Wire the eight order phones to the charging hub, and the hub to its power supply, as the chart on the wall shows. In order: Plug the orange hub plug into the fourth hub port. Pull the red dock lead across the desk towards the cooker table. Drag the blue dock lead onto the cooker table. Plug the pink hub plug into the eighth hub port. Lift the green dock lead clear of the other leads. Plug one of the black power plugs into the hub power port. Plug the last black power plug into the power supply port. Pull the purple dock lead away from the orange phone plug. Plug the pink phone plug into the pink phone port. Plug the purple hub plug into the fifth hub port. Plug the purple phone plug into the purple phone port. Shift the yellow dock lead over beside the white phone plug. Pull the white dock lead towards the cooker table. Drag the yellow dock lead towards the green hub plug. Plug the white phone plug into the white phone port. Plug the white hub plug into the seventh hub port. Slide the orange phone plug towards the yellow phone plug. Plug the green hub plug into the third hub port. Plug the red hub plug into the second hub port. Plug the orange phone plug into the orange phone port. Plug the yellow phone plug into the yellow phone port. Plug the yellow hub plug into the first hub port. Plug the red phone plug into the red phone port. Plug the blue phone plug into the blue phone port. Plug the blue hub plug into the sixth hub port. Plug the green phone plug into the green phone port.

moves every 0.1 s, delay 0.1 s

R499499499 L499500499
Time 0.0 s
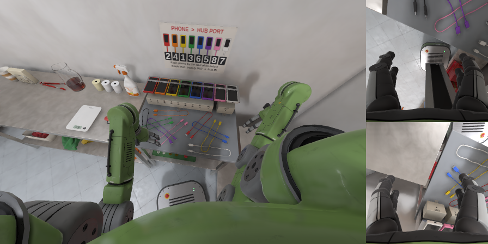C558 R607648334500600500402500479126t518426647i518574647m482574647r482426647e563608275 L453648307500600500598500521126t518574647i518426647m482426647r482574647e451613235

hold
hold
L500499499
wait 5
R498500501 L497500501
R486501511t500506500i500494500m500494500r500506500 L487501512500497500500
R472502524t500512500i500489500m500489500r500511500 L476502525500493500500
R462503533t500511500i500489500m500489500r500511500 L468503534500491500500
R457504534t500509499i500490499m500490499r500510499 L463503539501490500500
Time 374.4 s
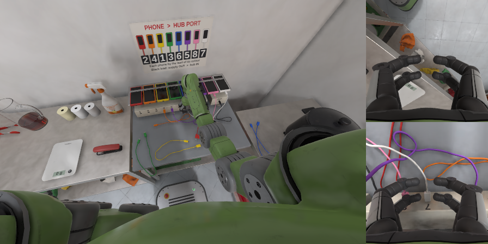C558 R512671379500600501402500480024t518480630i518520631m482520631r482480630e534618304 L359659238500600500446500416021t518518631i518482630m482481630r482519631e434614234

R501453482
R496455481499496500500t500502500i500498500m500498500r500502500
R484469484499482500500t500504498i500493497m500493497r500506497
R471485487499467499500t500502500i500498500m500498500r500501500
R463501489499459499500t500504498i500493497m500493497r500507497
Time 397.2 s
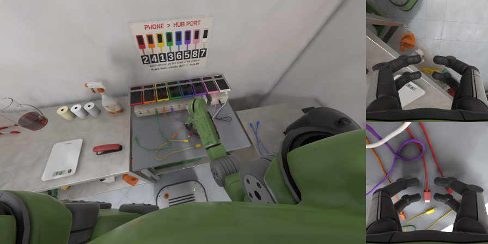C558 R520683345500600499577500436026t518479631i518521631m482521631r482479630e543623272 L359659239500600500446500416021t518518631i518482630m482481630r482519631e434614235

R500505499i500495500m500495500
Rt500503500i500495500m500495500r500505500
Rt500502500i500495500m500495500r500505500
R502501499t500502500i500495500m500495500r500505500
Rt500503500i500495500m500500499r500499500
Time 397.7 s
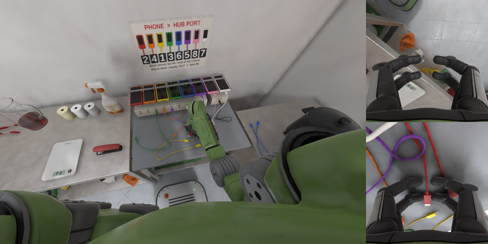C558 R519685345500600500577500436012t518485631i518513631m482515631r482485631e543625272 L359659239500600500446500416021t518518631i518482630m482481630r482519631e434614235

Rt500504500i500495500m500501500r500499500
R501501498t500504500i500495500
Rt500504500i500495500
R501500499t500504500i500495500
R502496499t500504500i500495500
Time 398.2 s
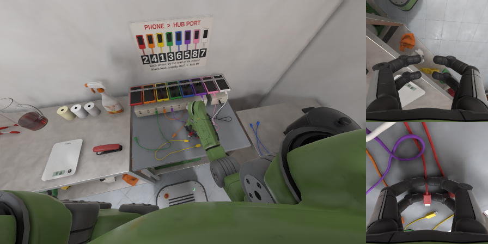C558 R519685344500600500577500436000t518491631i518506631m482515631r482484631e543625271 L359659239500600500446500416021t518518631i518482630m482481630r482519631e434614235

R502491500500501500500t500504500i500495500
R499483502500502500500t500505499i500494499
R496479503500505500500t500506496i500490494m500491496r500509496
R492482504500510500500t500515487i500477480m500477485r500523485
R490489505500515500500t500523478i500467466m500467473r500533473
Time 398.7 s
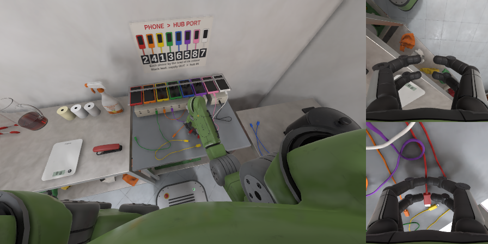C558 R518678345500600500573500432000t518492633i518505632m482514630r482486630e543623272 L359659239500600500446500416021t518518631i518482630m482481630r482519631e434614235

R488493506500518500500t500525476i500465463m500466470r500534470
R486495506500518500500t500524477i500466464
R486495506500518500500
R486495506500518500500i500466465
R486495506500518500500t500524477
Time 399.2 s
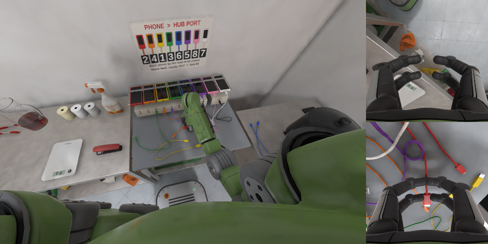C558 R511675349500600500547500412000t518493632i518504631m482513630r482486630e540622277 L359659239500600500446500416021t518518631i518482630m482481630r482519631e434614235

R488495505501516500500
R493497503501510501500r500535470
R498499500
hold
hold
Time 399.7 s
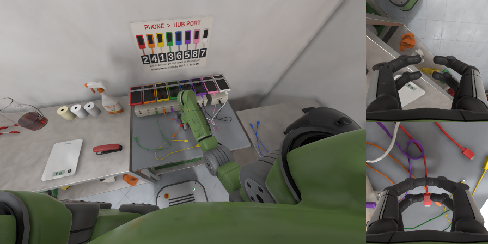C558 R507674351500600500529500404000t518493632i518504631m482513630r482486630e537622281 L359659239500600500446500416021t518518631i518482630m482481630r482519631e434614235

B500501500
B499507500
B497519500
B495532500
R496498497500500499500 B494542500
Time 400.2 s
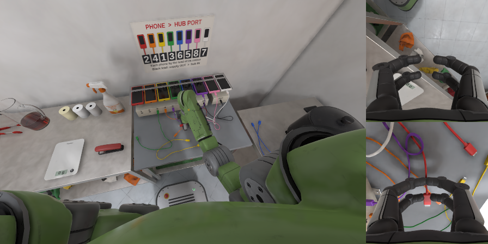C558 R505674350499600500529500404000t518493632i518504631m482513630r482486630e536622280 L358658238499600500446499416021t518518631i518482630m482481630r482519631e433614234

B492549500
B492553500
B492552500
B493547500
R503500501 B494538500
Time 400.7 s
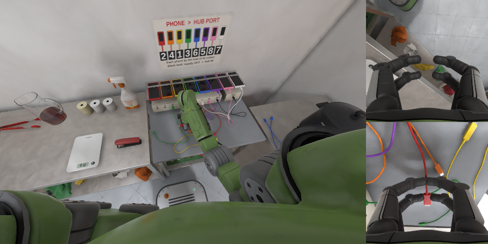C558 R507673351500600500529500404000t518493632i518504631m482513630r482486630e541622282 L360659239500600500446500416021t518518631i518482630m482481630r482519631e438614236

B496527500
B497514500
hold
hold
hold
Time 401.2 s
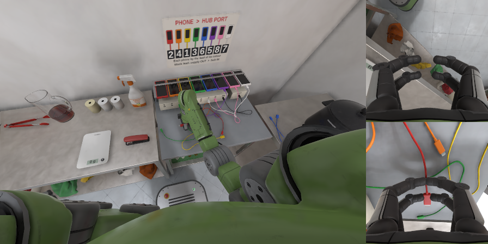C558 R508673351500600500529500404000t518493632i518504631m482513630r482486630e538622281 L360659239500600500446500416021t518518631i518482630m482481630r482519631e436614235

hold
hold
hold
hold
hold
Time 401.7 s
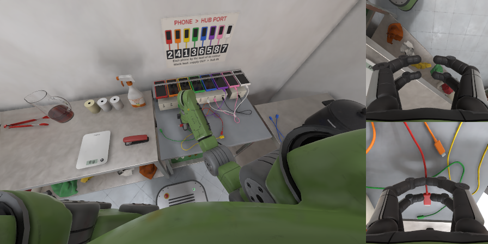C558 R507673351500600500529500404000t518493632i518504631m482513630r482486630e538622281 L360659239500600500446500416021t518518631i518482630m482481630r482519631e435614235

hold
hold
hold
hold
R491498504500518500500
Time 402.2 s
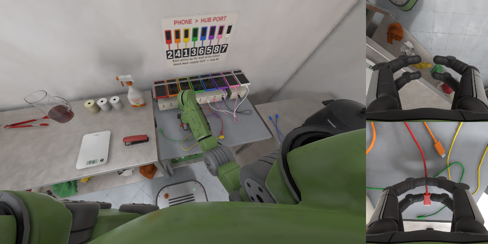C558 R507674351500600500529500404000t518493632i518504631m482513630r482486630e537622281 L359659239500600500446500416021t518518631i518482630m482481630r482519631e434614235

R483497510500536500500
R481496513500543500500
R482497513500544500500
R482496513501544500500
R482496515501543500500
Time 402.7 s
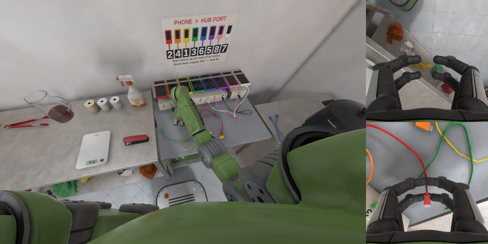C558 R498672357500600500463500407000t518493632i518504631m482513630r482486630e532622288 L359659239500600500446500416021t518518631i518482630m482481630r482519631e434614234

R482496519501543501500
R482497522500544501500
R484500523500544501500
R488503523501541500500
R491510524501527500500
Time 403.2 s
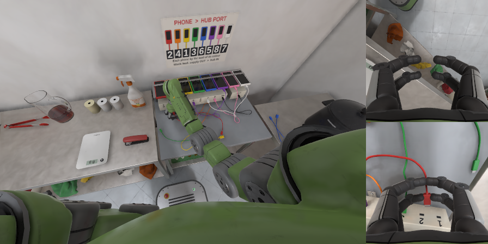C558 R488672368501600499407500462000t518493632i518504631m482513630r482486630e524620300 L359659238500600500446500416021t518518631i518482630m482481630r482519631e435614234

R492515523501512501500
R496511515501504501500
hold
hold
hold
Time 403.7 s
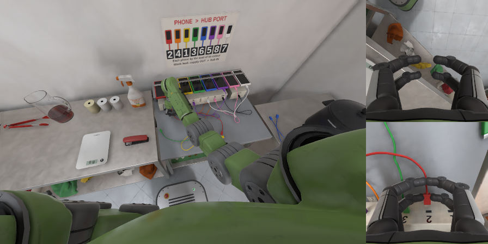C558 R485677376501600500402501480000t518493632i518504631m482513630r482486630e521616307 L360659238500600500446500416021t518518631i518482630m482481630r482519631e435614234

R501500499
hold
hold
hold
hold
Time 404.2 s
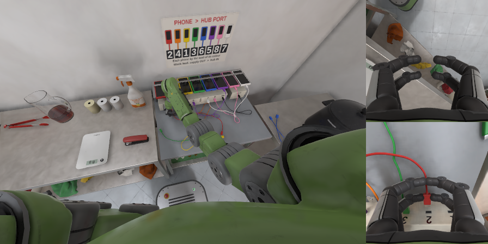C558 R485677376500600500402500480000t518493632i518504631m482513630r482486630e521616307 L359659238500600500446500416021t518518631i518482630m482481630r482519631e435614234

R499499506
R496499513
R497499513
R499499509
R500497506
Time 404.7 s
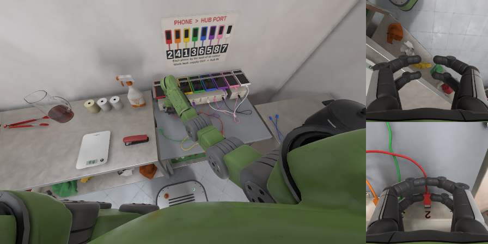C558 R484677380501600500402501480000t518493632i518504631m482513630r482486630e519613311 L359659238500600500446500416021t518518631i518482630m482481630r482519631e435614234

R499495507
R499495509
R499495511t500525477
hold
Rm500465469r500535469
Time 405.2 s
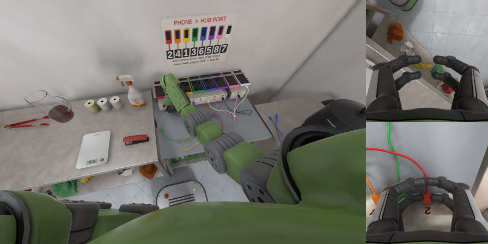C558 R483676384501600499402500480000t518493632i518504631m482513630r482486631e517609316 L359659239500600500446500416021t518518631i518482630m482481630r482519631e434614235

hold
Ri500466464
hold
R500496507
hold
R500496508
hold
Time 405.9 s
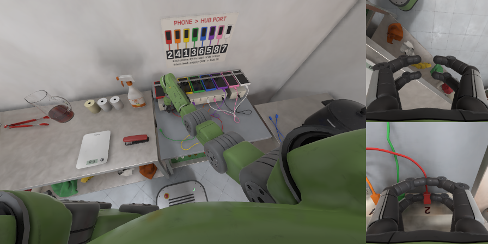C558 R483676384501600499402500480000t518493632i518504631m482513630r482486631e517608316 L359659239500600500446500416021t518518631i518482630m482481630r482519631e434614235

hold
R501497503
R502496499i500466465m500466470r500535469
R502497498t500517484i500475477m500473479r500528479
Rt500501494i500496493m500490493r500511493
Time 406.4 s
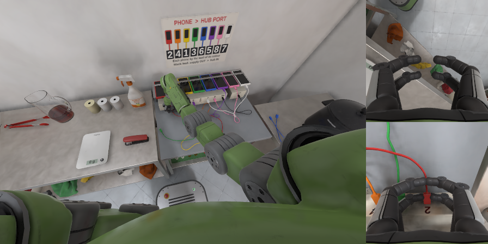C558 R483676383500600500402500480000t518493632i518504631m482513631r482486631e518610315 L359659239500600500446500416021t518518631i518482630m482481630r482519631e434614235

Rt500489499i500513499m500505499r500496499
Rt500488500i500516500m500507500r500494500
Rt500488501i500517502m500507500r500493500
Rt500495500i500508501
Rt500499500i500502500m500501500r500499500
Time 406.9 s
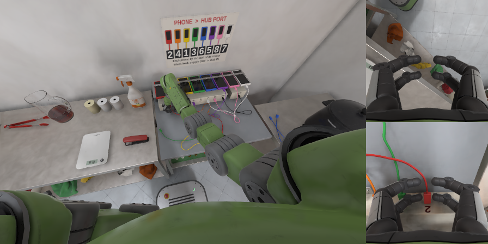C558 R483676383500600500402500480021t518481631i518518630m482519630r482482630e518610314 L359659238500600500446500416021t518518631i518482630m482481630r482519631e435614234

Rt500501500i500499500
R501499499
Rt500501500
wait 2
R501496498
R502492494
R504487486
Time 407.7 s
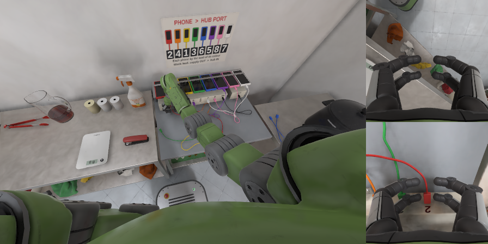C558 R483675383500600500402500480023t518481630i518520630m482520630r482480630e518610314 L360659238500600500446500416021t518518631i518482630m482481630r482519631e435614234

R507485478500499500500
R513488473500492500500
R520493471499484500500t500502500i500498500m500498500r500502500
R526494478499472500500t500504498i500493497m500493497r500507497
R529494487499462499500t500501500i500498500m500498500r500502500
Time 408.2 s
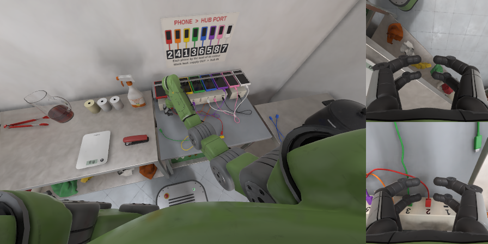C558 R488669372500600501405500468023t518481630i518519630m482519630r482481630e524618303 L360659238500600500446500416021t518518631i518482630m482481630r482519631e435614234

R531493491499458499500t500504498i500492497m500493497r500507497
R532493492499457499500t500499501i500502502m500502502r500498502
R532492492500457499500
R532492491500457500500i500504502r500496502
R533492491499457500500
